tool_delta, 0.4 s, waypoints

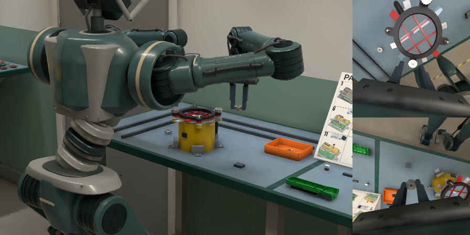R 194 464 1732, 0 100 1, -96 0 27, 24. L 0 496 1903, 0 100 1, 1 1 -100, 38. Base. Camera 659, 0 28 96, 100 -1 0

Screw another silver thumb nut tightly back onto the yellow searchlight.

R485529502500500485476 L491447499500500428500 B500500500
